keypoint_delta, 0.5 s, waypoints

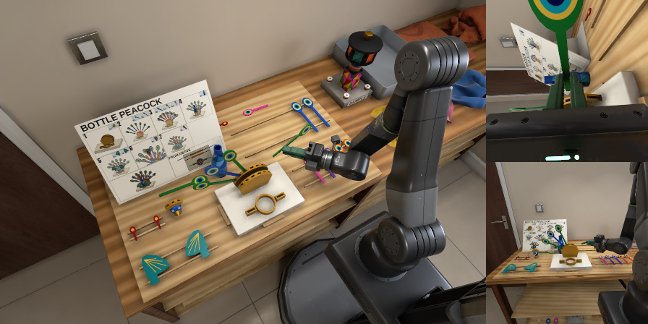R 160 813 559, -90 18 39, 22 97 8, 9. Base. Camera 944, 1 85 53, 100 -2 0

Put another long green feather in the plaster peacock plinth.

R470496453524530537529509542 B500500500
